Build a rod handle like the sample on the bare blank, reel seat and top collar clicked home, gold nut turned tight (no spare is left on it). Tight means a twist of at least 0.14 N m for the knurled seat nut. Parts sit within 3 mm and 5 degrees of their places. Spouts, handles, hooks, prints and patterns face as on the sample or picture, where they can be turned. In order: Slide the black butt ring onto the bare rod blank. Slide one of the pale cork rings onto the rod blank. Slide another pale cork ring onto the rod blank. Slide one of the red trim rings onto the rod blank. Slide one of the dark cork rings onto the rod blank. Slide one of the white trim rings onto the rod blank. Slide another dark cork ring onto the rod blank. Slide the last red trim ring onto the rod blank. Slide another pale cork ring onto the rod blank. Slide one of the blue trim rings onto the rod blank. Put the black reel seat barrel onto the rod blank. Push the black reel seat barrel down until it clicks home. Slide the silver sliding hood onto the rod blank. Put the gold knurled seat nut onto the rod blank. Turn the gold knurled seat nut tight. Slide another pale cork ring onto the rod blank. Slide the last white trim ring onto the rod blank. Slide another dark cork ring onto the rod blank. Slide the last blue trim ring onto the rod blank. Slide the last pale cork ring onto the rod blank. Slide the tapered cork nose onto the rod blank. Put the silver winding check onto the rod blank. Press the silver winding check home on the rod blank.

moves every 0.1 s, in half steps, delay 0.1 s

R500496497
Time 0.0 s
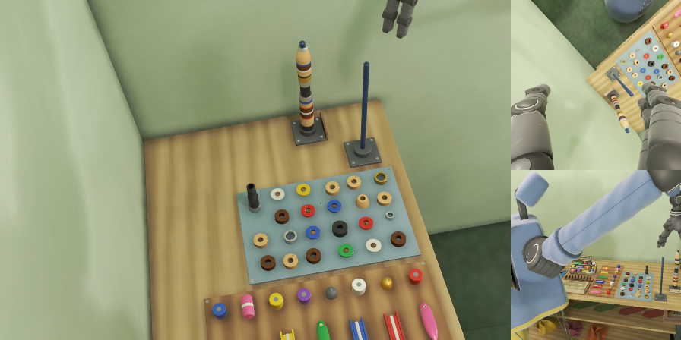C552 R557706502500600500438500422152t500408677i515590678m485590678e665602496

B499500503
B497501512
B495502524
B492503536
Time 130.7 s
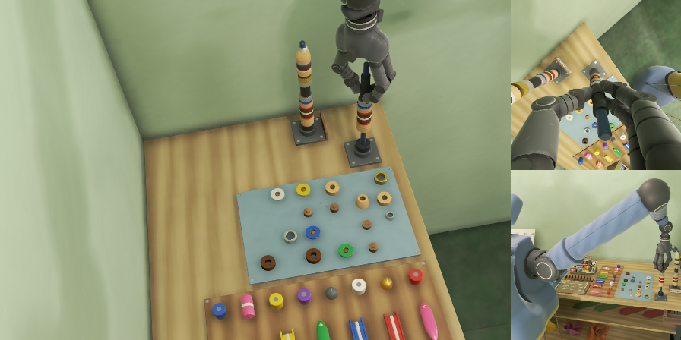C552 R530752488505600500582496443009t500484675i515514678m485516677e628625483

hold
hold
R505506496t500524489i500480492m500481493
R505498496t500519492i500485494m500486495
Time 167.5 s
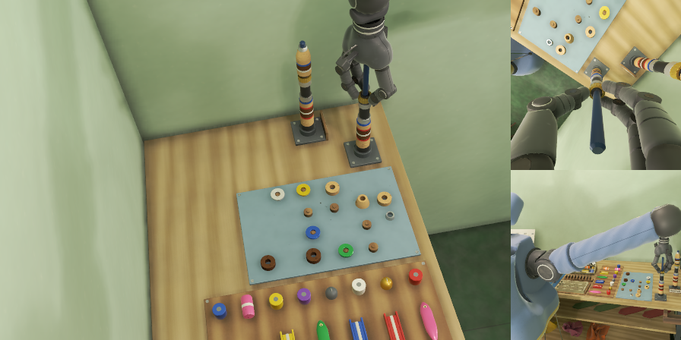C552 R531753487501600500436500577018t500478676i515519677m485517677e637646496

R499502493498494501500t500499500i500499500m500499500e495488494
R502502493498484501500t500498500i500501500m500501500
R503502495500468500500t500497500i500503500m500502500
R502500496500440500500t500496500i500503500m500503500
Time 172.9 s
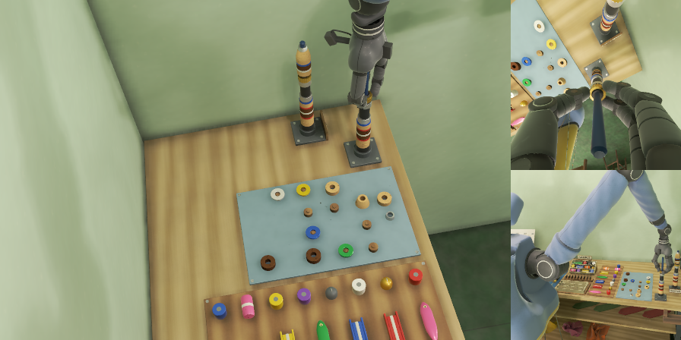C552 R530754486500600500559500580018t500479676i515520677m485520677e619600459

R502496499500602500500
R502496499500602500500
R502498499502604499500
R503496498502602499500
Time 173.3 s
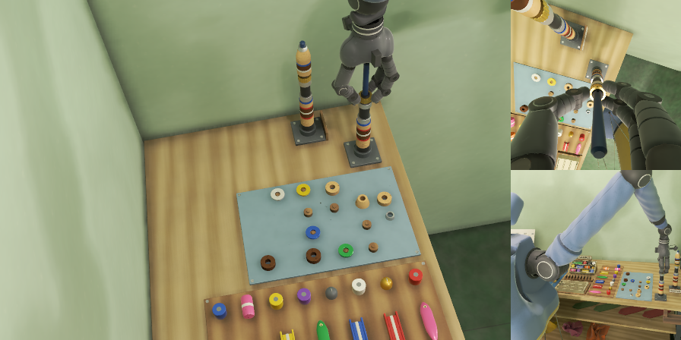C552 R530754487500600500599501516018t500479676i515520677m485520677e625607468

R503496498500602500500
R503498498500604500500e513538536
R503496498500602500500
R505496496500602500500
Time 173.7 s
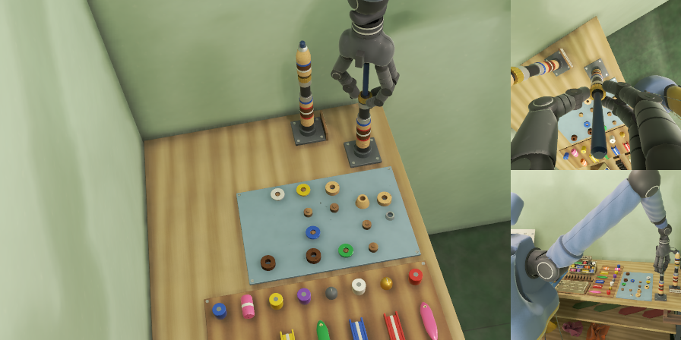C552 R530754487500600500587500450018t500479676i515520677m485520677e628612473

R505498496500604500500
R505498496500602500500
R503498495500600500500e504536528
R503498495499598498500
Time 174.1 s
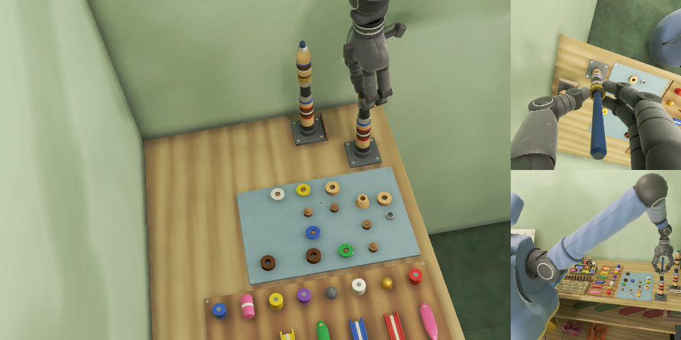C552 R530754488499600500519500402018t500479676i515520677m485520677e633622482

R503498495499598498500
R503498495500598500500
R502498493502598499500
R502498493500598500500e499536521
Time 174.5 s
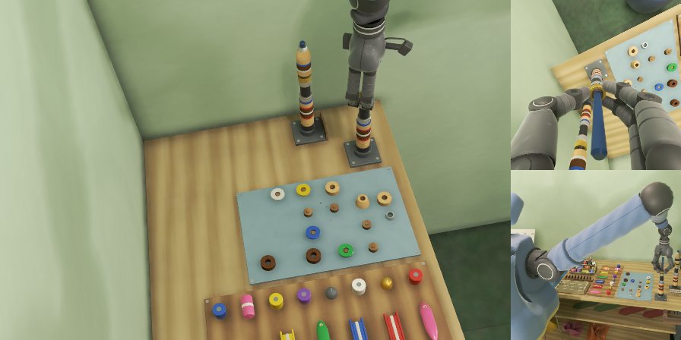C552 R531754488500600500456500410018t500479676i515520677m485519677e635628486

R502498493500598500500
R502498493500598500500
R501498494500598500500
R501498494500598500500
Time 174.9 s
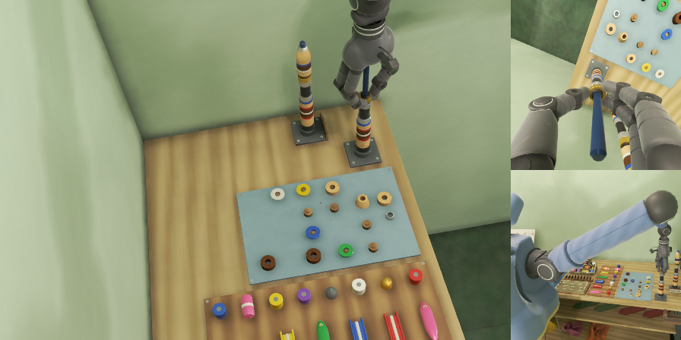C552 R531754487500600500407500463018t500479676i515519677m485519677e636635490

R501498494500598500500e499536518
R501498494500598500500
R501498494500598500500
R501498494500598500500
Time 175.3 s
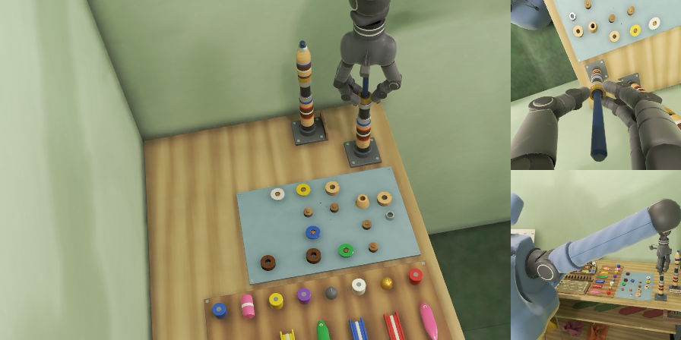C552 R531754487500600500406500535018t500479676i515520677m485520677e637642494

R501498494500572500500
R501498494500534500500
Re497500500
hold
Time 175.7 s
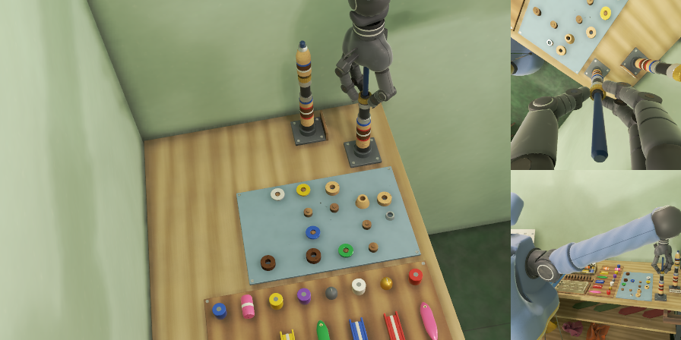C552 R531754486500600500436500577018t500479676i515520677m485520677e637647496

hold
R502496499500500500500
hold
hold
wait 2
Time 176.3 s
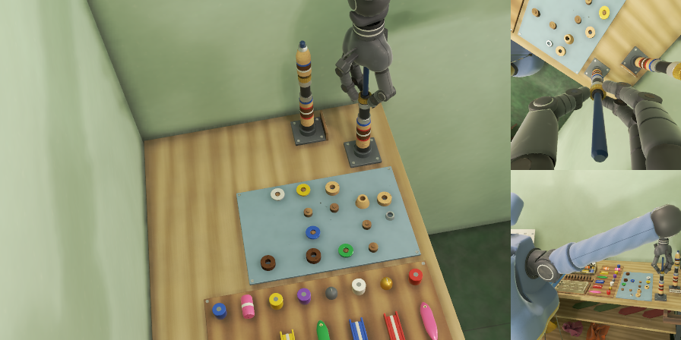C552 R531754487501600500437500577018t500480676i515520677m485520677e637646496

R502498496500496500500t500509497i500494498m500494498e496496498
R500498497500492500500t500501500i500499500m500499500e498486494
R500498497500482500500t500499500i500501500m500501500e498486494
R502498496498468501500t500497500i500502500m500503500
R500498497498440501500t500496500i500503500m500504500
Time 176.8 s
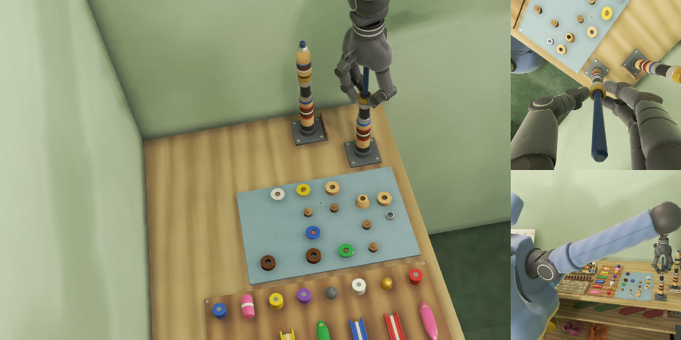C552 R531754486501600500431500573020t500478676i515521677m485521678e637643494

R502498499500416500500t500496500i500504500m500503500
R503496500500404500500i500502500m500503500e492470483
R504496499500402500500t500498500i500502500m500502500
R503494500501402502500t500498500
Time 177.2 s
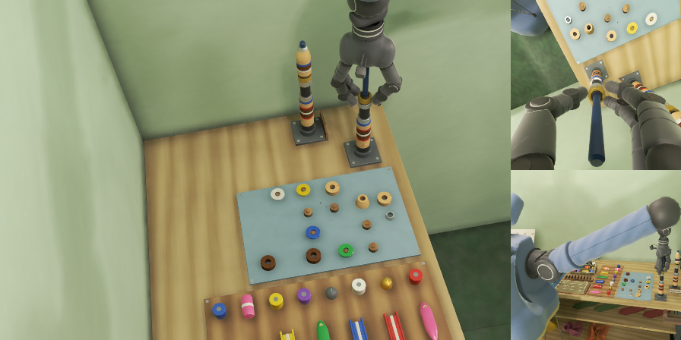C552 R531754487501600500401501516029t500474676i515525677m485526678e636636490

R501496502500402500500i500502500
R503496500500402500500e489470483
R502496499498402501500t500499500
R502494499498402501500
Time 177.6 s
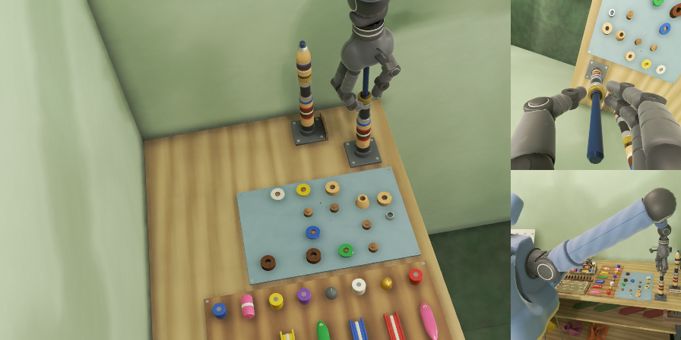C552 R531754487501600500412501453031t500472676i515526678m485526678e635631487

R500496500500402500500e486472478
R500496500500402500500
R500496497500402500500
R502496499500404500500e484470477
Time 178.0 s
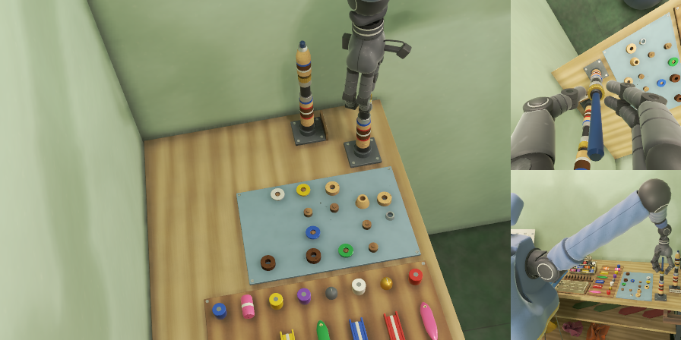C552 R530754487501600500475500403032t500472676i515527678m485526678e632622481

R502496499500402500500m500501500
R500496497498398501500
R500496497500398503500e482470474
R500496497500398503500
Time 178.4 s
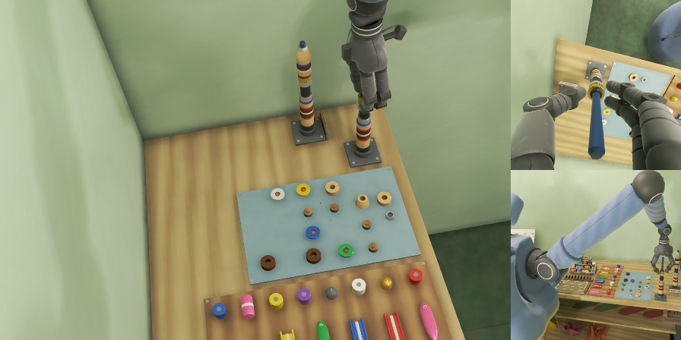C552 R530754487501600500539500408033t500472676i515527678m485527678e629616476

R502496496500398500500
R502496496500398500500
R502496499500398500500
R502496499500398500500
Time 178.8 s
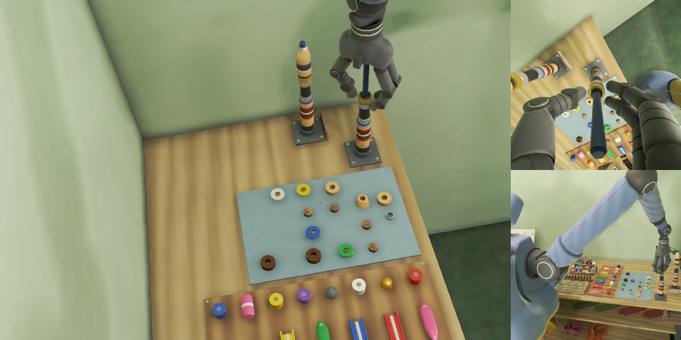C552 R530754487500600500595500470033t500472676i515527678m485527678e624607467

R502494496500398503500e473474465
R505496496498398501500
R503494498500396500500
R503496498500398500500
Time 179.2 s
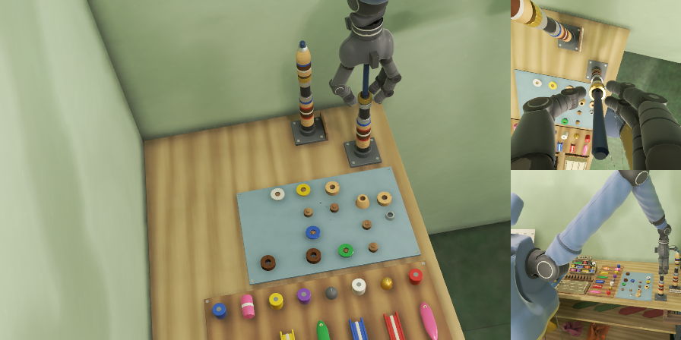C552 R530754486500600500594500535033t500472676i515527678m485527678e620601460

R503498498500398500500
R503496498498398501500
R505496496498398501500
R505496496501402502500
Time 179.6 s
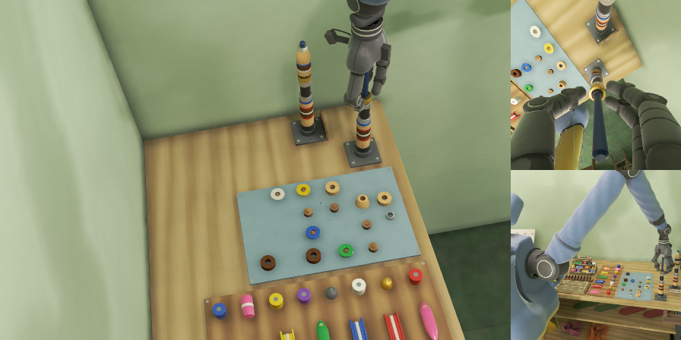C552 R530754486501600499533500594033t500472676i515527678m485527678e612595450

R503496498501408502500e480496488
R503496498500438500500
hold
R502496499500496500500
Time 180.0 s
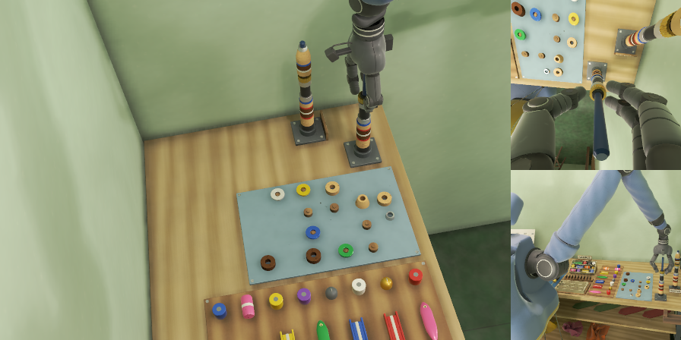C552 R531754486500600500479500598033t500472676i515527678m485527678e610593446

R502496499
Rt500502500i500499500m500498500
Rt500511500i500490500m500489500
Rt500512500i500489500m500488500
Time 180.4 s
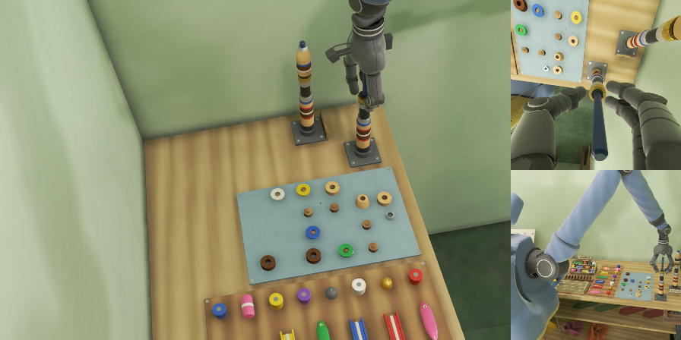C552 R530754486500600500479500598031t500473676i515526678m485526678e610593446

Rt500511500i500489500m500489500
Rt500503498i500500499m500498498
Rt500509495i500495497m500493496
R502498499500502500500t500516492i500490495m500489494
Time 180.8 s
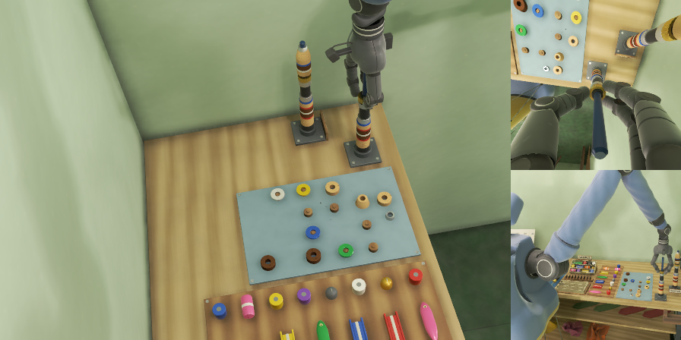C552 R530754486500600500479500598020t500478677i515521678m485521679e610593446

R502496499500534500500m500488495
R500496497500576500500t500517493i500489496m500487495
R502496499501598502500m500487496
R502496499501602502500
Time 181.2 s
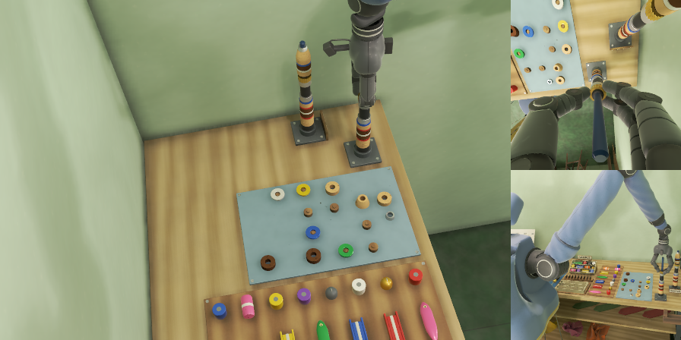C552 R530754486500600500524500597018t500480676i515520677m485520677e614596452

R502496499500604500500
R502496499500604500500
R502496499500604500500
R502496499500604500500
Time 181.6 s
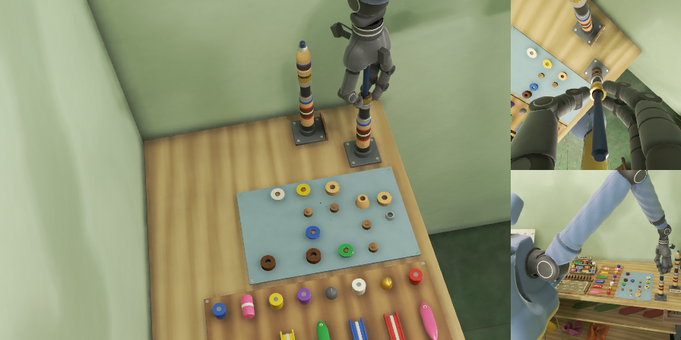C552 R530754487500600500580500560018t500480676i515520677m485520678e619601460

R502496499500602500500
R503496498500602500500
R503496498500604500500e511538537
R503498498500602500500
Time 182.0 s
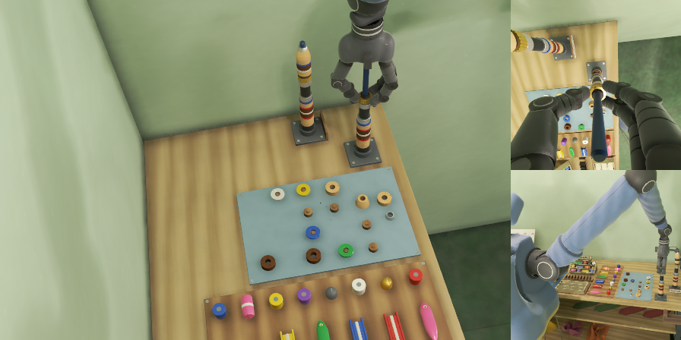C552 R530754487499600500597500477018t500479676i515520677m485520678e626610471

R503496498500602500500
R505496496500604500500
R503498495500604500500
R503498495500602500500e503538530
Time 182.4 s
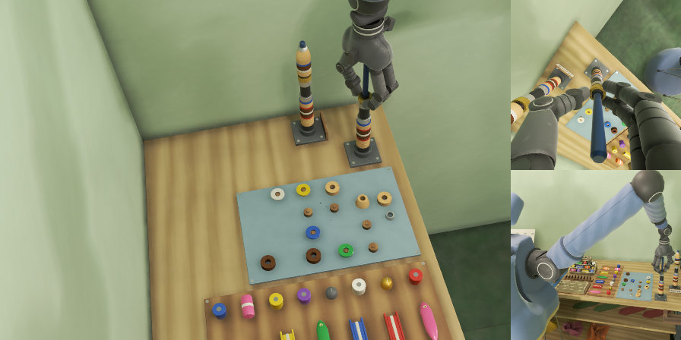C552 R530754488499600500562501422018t500479676i515520677m485520678e630616476

R503498495499602498500
R503498495499600498500
R502498493500598500500
R502498493502596499500
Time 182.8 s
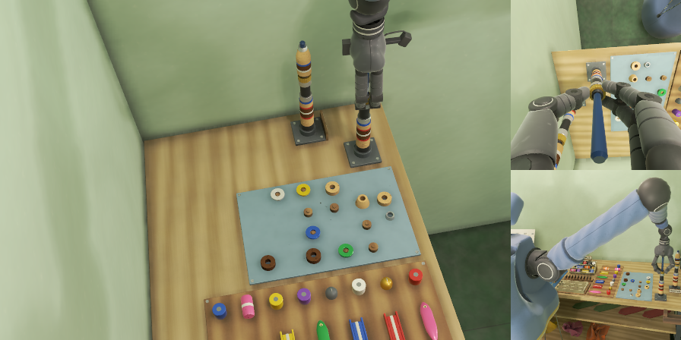C552 R531754488500600500482500402018t500479676i515519677m485520678e634625484

R502498493500598500500e499536521
R501498494500598500500
R502496493500598500500
R501498494500598500500
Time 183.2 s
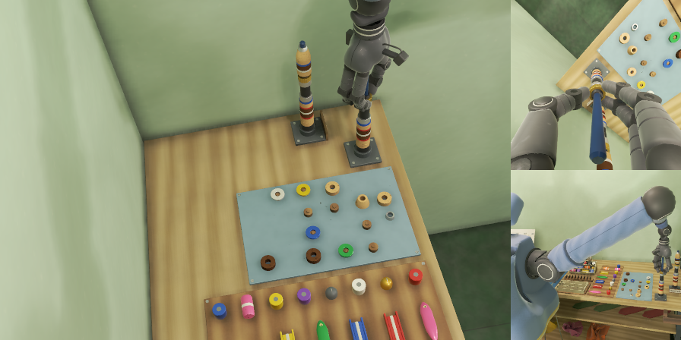C552 R531754487500600500427500432018t500479676i515519677m485520678e635630487

R501498494500598500500
R501498494500598500500e500536520
R499498493500598500500
R499498493500598500500
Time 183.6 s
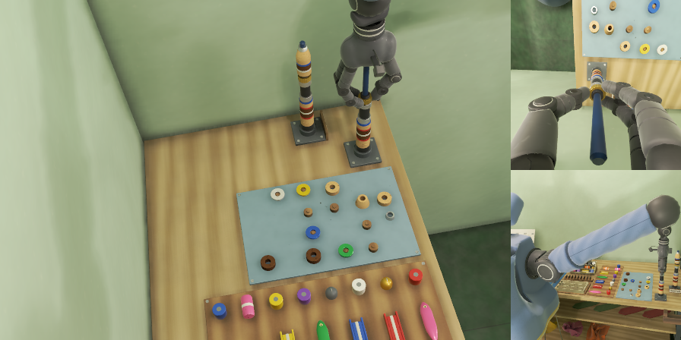C552 R531754487500600500400500499018t500479676i515519677m485520678e636638492

R501498494500598500500
R501498494500598500500e500534516
R501498494500588500500
R499498496500554500500
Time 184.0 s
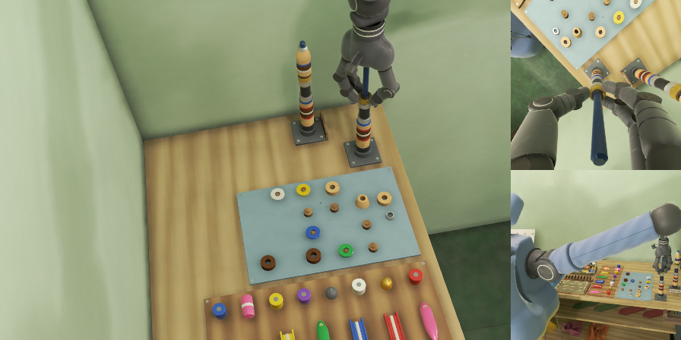C552 R531754486500600500425500566018t500479676i515519677m485520678e637645495

hold
hold
Rt500516494i500490497
Rt500508498i500495499m500494498e496490495
R502498496500492500500t500499500i500501500m500500501e495480491
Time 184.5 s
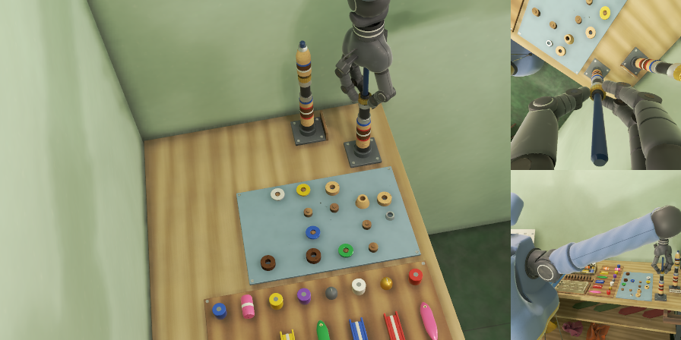C552 R531754486500600500436500577018t500480676i515519677m485520678e637647496

R502498496500482500500t500499500i500502500m500502500e497484492
R500498497500468500500t500497500i500502500m500503500
R502498499500440500500t500496499i500503499m500503499
R503496500498416501500t500496500i500503500m500503500
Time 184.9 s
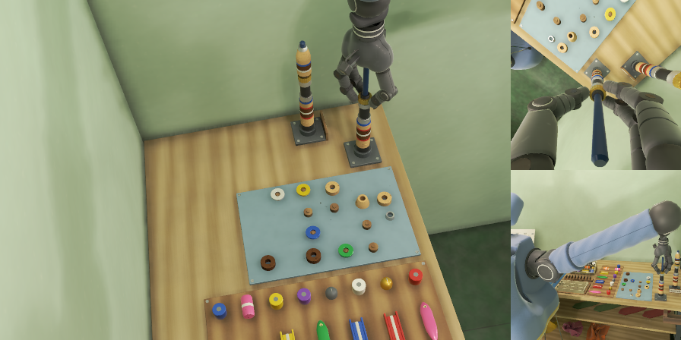C552 R531754486501600500427500568023t500477676i515522677m485523678e636643494

R503496500498406501500i500502500e497474487
R503496500500402500500t500498500i500502500m500502500
R502496499500402500500t500498500i500502501
R502496499500404500500i500502501m500501500
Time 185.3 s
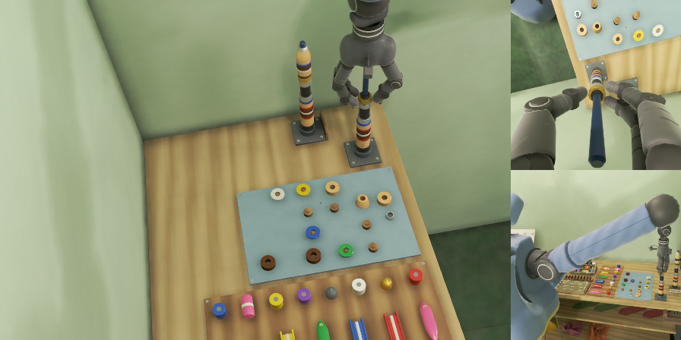C552 R531754487501600500400501498029t500473676i515525677m485526678e635635490

R503496500500404500500i500502501e492472483
R503496500498402501500
R500494500498402501500
R500496500500404500500e487470480
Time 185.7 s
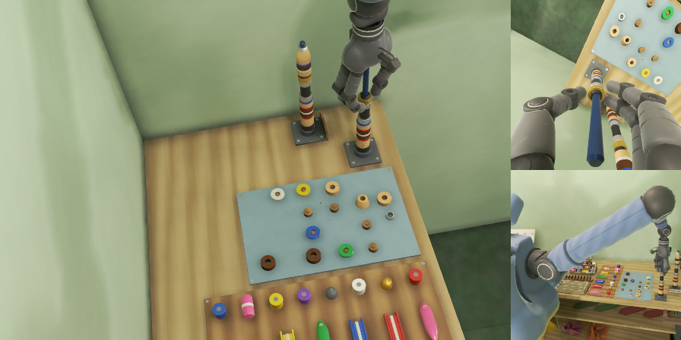C552 R531754487500600500427500432032t500472676i515526678m485526678e634628485

R502496499501402502500
R500496497500400500500
R502496499500400500500e480468475
R502496499500398500500
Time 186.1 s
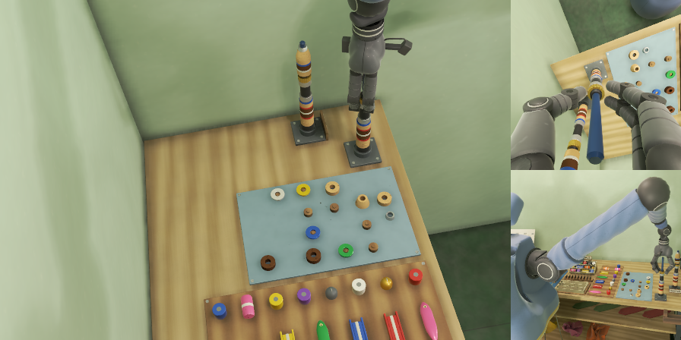C552 R530754487501600500492500400032t500472676i515527678m485527678e631620479

R500496497498398501500
R500496497498398501500
R500496497501398502500e479470470
R502496496501398502500
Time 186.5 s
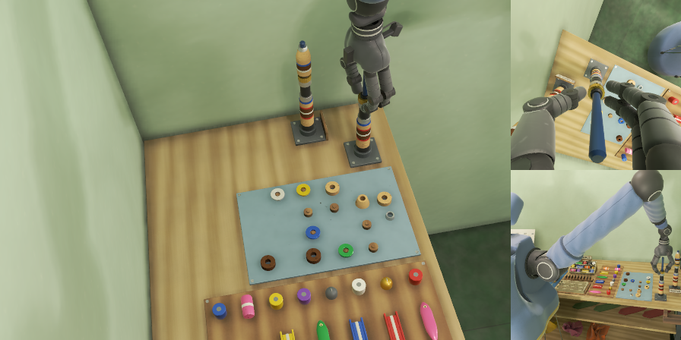C552 R530754487500600500563500423032t500472676i515527678m485527678e627612473

R502496496500398500500
R502496499500398500500
R502496499500400500500e472474468
R503494498498400501500
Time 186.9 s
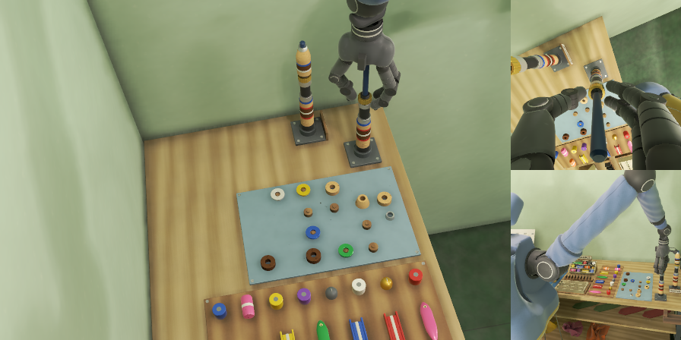C552 R530755487500600500599500488032t500472676i515527678m485527678e622605465

R503496495498398501500
R502496496500398500500e467476465
R503496498500398500500
R503496498500398500500
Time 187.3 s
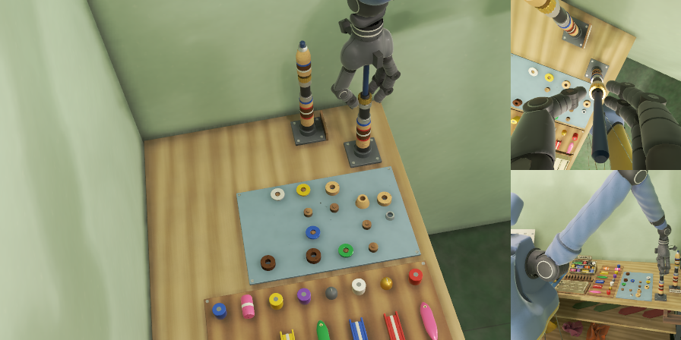C552 R530754486500600500585500552032t500472676i515527678m485527678e618600459

R503496498498398501500
R503496498498400501500e464482464
R504496499500422500500
R503496498501462502500
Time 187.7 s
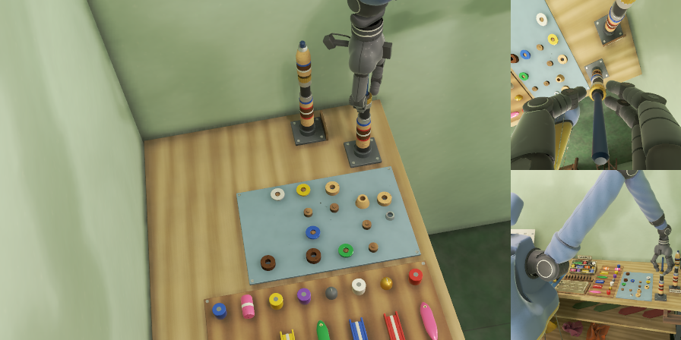C552 R530754486500600499519500598032t500472676i515527678m485527678e610594448

hold
hold
Rt500503500i500496500m500496500
R500496497500500500500t500511500i500488500m500488500
